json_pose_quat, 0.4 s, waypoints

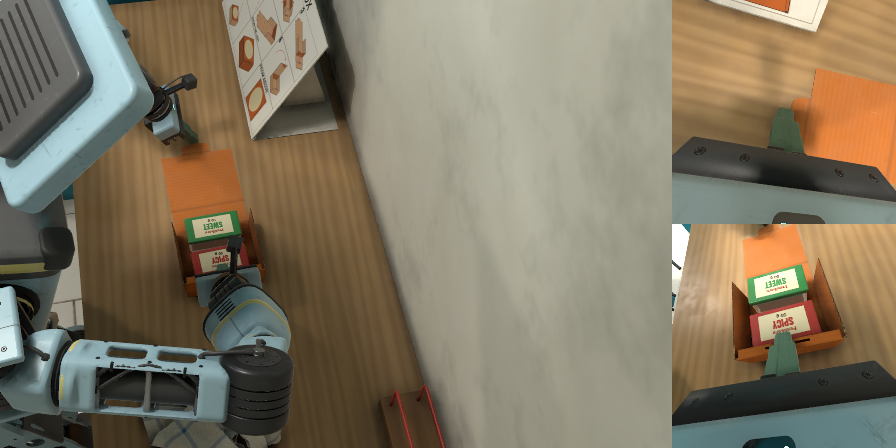R 389 6 847, 4 71 -70, 100 -6 0, 0. L 407 369 795, 47 -3 -88, -8 -100 -1, 0. Base. Camera 246 -793 2281, 22 49 -84, 95 -30 7
{"right": {"position": [0.389, 0.006, 0.847], "rotation": [0.266, -0.671, -0.632, -0.283], "gripper": 0.000}, "left": {"position": [0.407, 0.369, 0.795], "rotation": [0.006, 0.969, -0.040, 0.245], "gripper": 0.000}, "base": [0.000, 0.000, 0.000]}

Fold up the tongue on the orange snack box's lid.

{"right": {"position": [0.390, 0.004, 0.840], "rotation": [0.260, -0.675, -0.632, -0.278], "gripper": 0.001}, "left": {"position": [0.406, 0.363, 0.805], "rotation": [0.010, 0.969, -0.041, 0.243]}}
